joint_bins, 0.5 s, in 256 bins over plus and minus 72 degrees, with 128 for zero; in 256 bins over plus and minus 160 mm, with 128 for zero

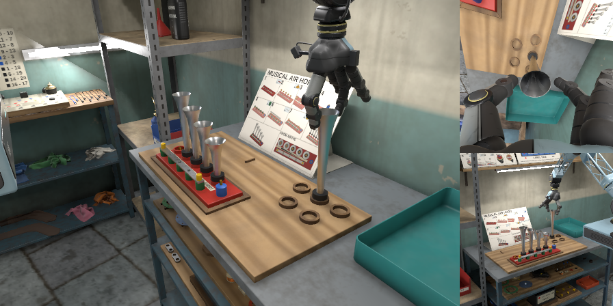R joints -5 44 -16 90 17 45 -27, 814 -68 264, 6 2 -100, 99 15 6, 72, tips 0 -49 176, 30 121 160, 0 47 178, -30 123 159. Torso joints 709. Base. Camera 211 -593 523, 48 77 -42, 84 -54 -4

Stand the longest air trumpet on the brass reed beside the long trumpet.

128 129 128 128 128 127 128 119 128 129 128 128 128 128 128 127 128 128 128 128 128 128 128 128
